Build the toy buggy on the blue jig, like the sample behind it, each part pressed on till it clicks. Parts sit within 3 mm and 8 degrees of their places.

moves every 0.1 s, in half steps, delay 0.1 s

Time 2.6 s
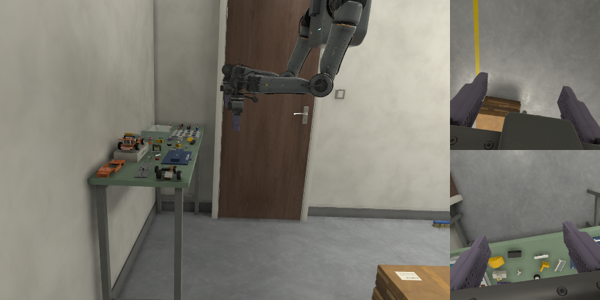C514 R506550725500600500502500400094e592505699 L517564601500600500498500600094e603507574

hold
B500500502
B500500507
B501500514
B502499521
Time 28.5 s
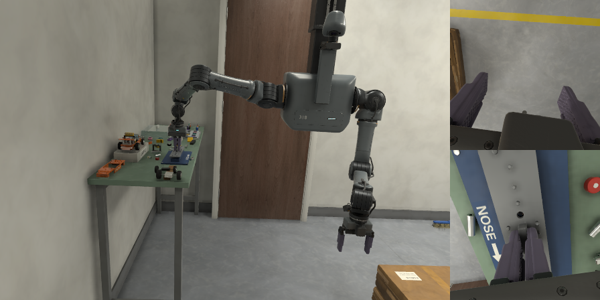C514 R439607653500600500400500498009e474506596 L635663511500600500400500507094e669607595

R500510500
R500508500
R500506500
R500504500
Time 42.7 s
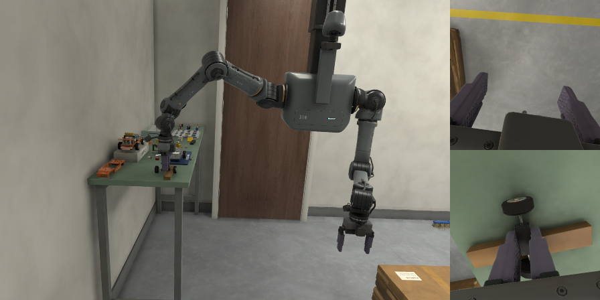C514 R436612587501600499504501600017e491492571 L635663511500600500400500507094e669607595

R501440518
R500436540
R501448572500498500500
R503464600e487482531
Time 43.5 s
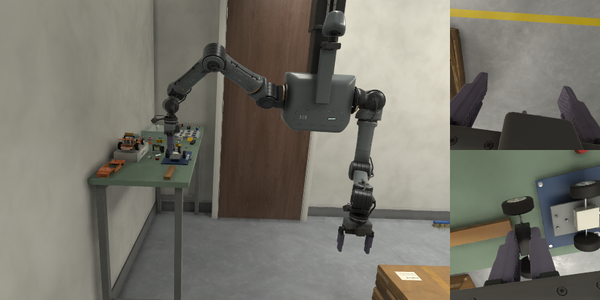C514 R437596622501600500501500600017e487486582 L635663511500600500400500507094e669607595

R504496616
R502496616500498502500
R502498616
R501502614500498500500
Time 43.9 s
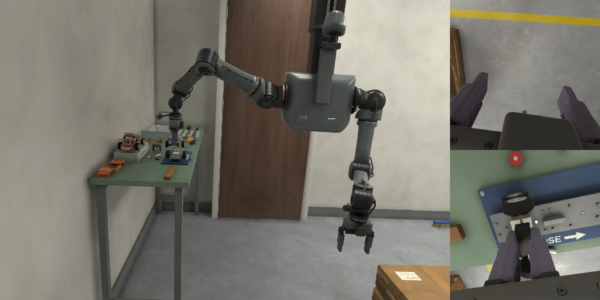C514 R438595648500600500500500600017e479491596 L635663511500600500400500507094e669607595

R501510608
R503518596500498502500
R503532572
R500542548500498500500
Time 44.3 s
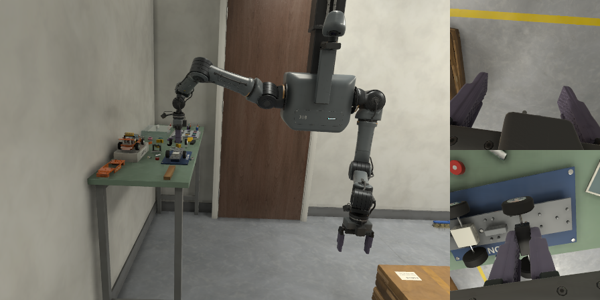C514 R439600669500600499498501600017e472500610 L635663511500600500400500507094e669607595

R499544522
R500536506
R500520500
hold
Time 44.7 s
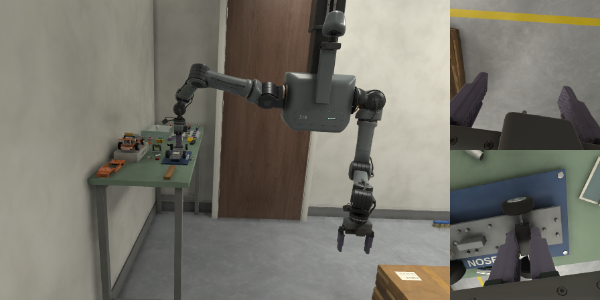C514 R439607672500600499498501600017e471505614 L635663511500600500400500507094e669607595

hold
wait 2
R500502498
R500506498502500500500
R500508500
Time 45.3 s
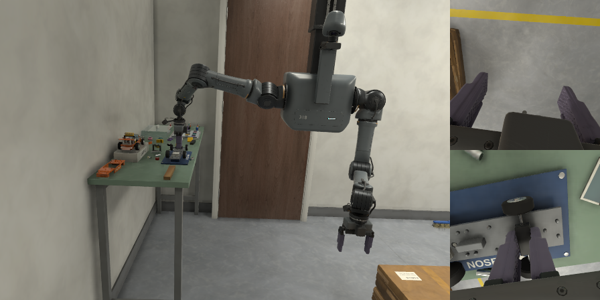C514 R439608672500600500498500600017e471505613 L635663511500600500400500507094e669607595

R500508500
R500510500
R500510500
hold
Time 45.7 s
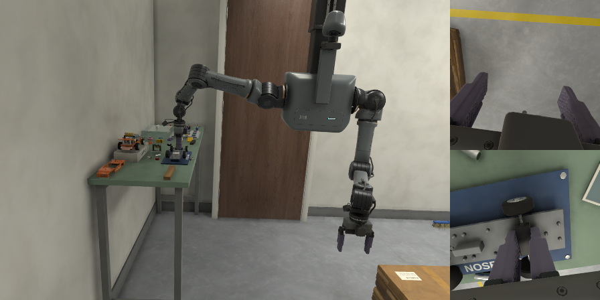C514 R439610672500600500498500600017e471505614 L635663511500600500400500507094e669607595

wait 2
R502512498
R504520498498500498500
R506524496
R508530496
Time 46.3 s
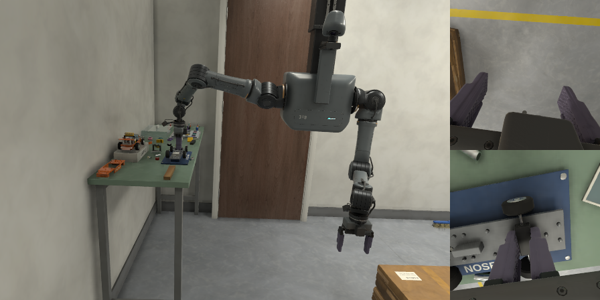C514 R439610672499600500497500600017e471505614 L635664511500600500400500507094e669607595

R508530496
R508532496498502496500
hold
hold
R506522496
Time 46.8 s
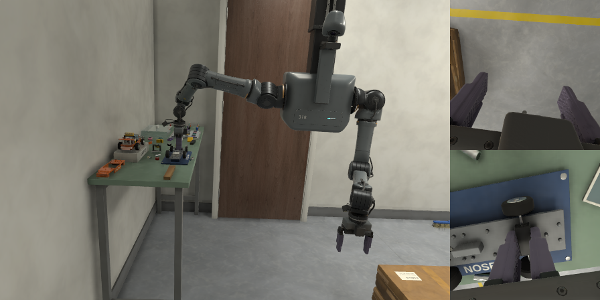C514 R439610672500600500497500600017e471505614 L634664511500600500400500507094e669607595

R504514498500502498500
R502508498
R500502498500500500510
R500500498500500500506
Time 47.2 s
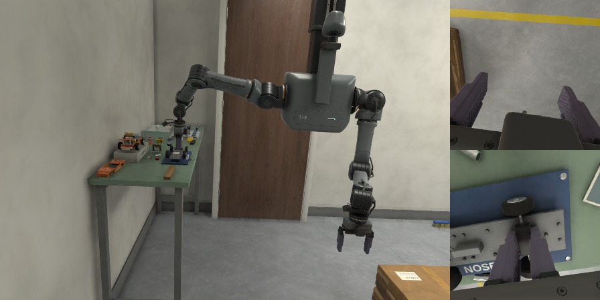C514 R439610672500600500497500600017e471505614 L635664511500600500400500507094e669607595

hold
hold
R500500500
hold
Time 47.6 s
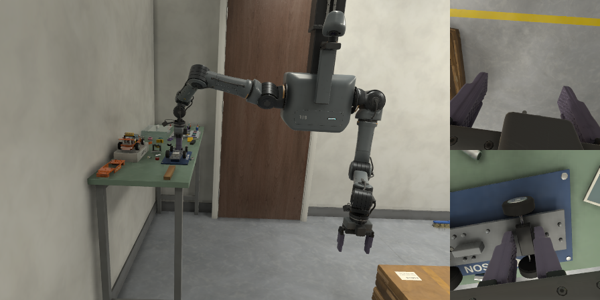C514 R439610671499600500497500600023e471505614 L635663511500600500400500507094e669607595

R500498502
R500478500
R500454500
R500432500
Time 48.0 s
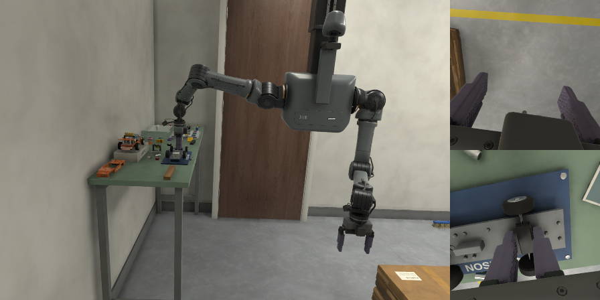C514 R439606672499600500498500600023e471503612 L635663511500600500400500507094e669607595

R500420500
R500422500e512466489
R500432500e512464497
R500460500e508476500
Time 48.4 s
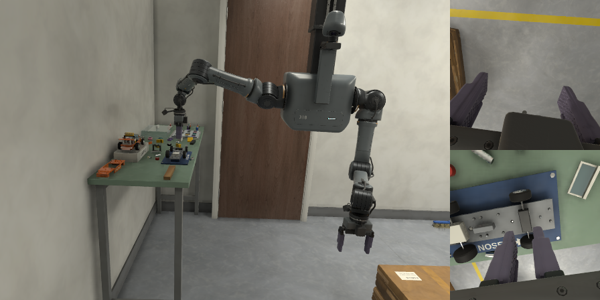C514 R439590672499600500498500600023e474496610 L635663511500600500400500507094e669607595

Re504490500
hold
hold
R500500500
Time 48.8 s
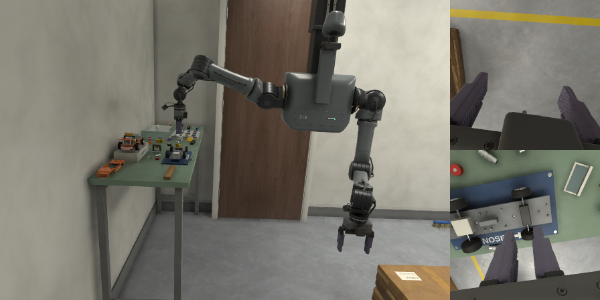C514 R439586672500600500498500600023e474495610 L635663511500600500400500507094e669607595

B496500500
B488499500
B479498500
B471497500
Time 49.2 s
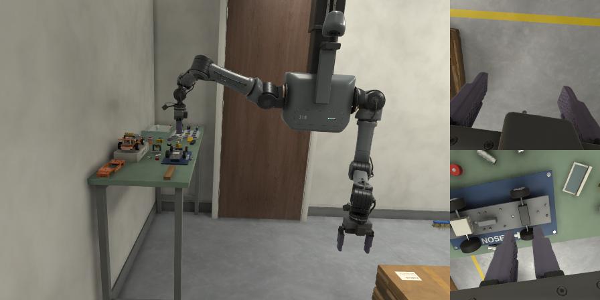C514 R439586674500600500498500600023e474495615 L635663513500600500400500506094e669607599

B464497501
B457496501
B451495501
B445495501
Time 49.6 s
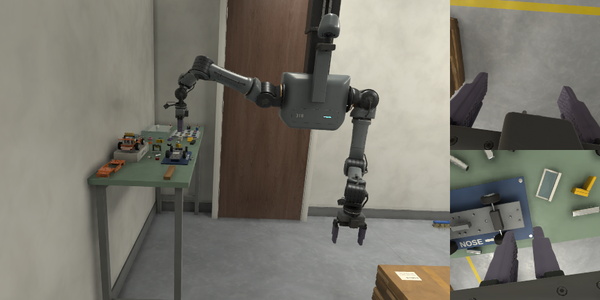C514 R439586691500600500497500600023e473495633 L635663531500600500400500506094e669607618

B441495501
B437495501
B434494501
B433494501
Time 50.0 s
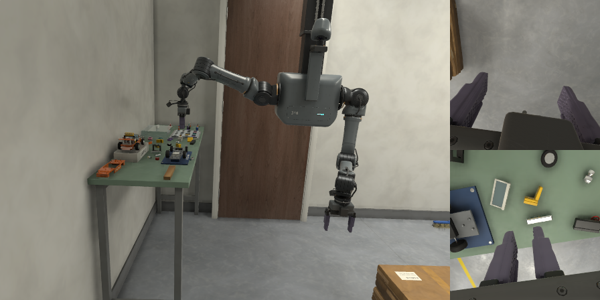C514 R438586718500600500497500600023e473495661 L635663558500600500400500506094e668607646

B432494501
B432494501
B434494501
B437495501
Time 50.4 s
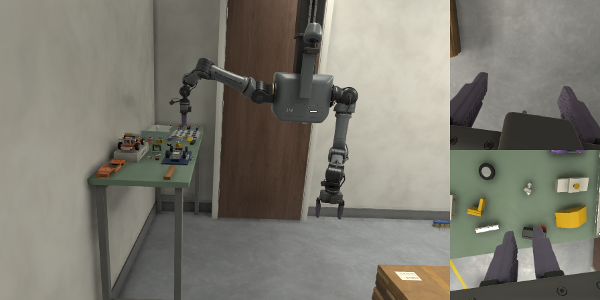C514 R437586749500600500497500600023e472495691 L634663589500600500400500506094e667607677

B440495500
B444496500
B449496501
B455496501
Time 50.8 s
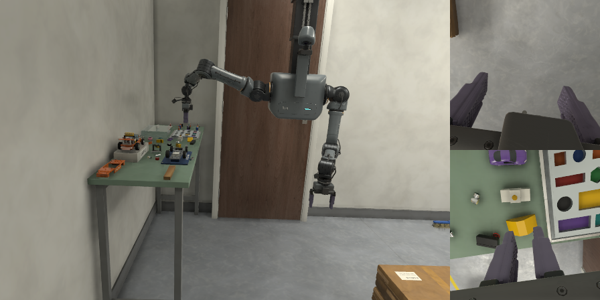C514 R436586775500600500497500600023e471495716 L633664616500600500400500506094e667607703

B462497501
B469498500
B477498500
B485499500
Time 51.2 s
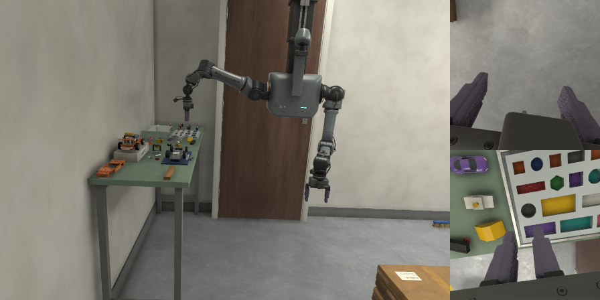C514 R435586791500600500496500600023e471495730 L633664632500600500400500505094e667607717

B494500500
hold
hold
hold
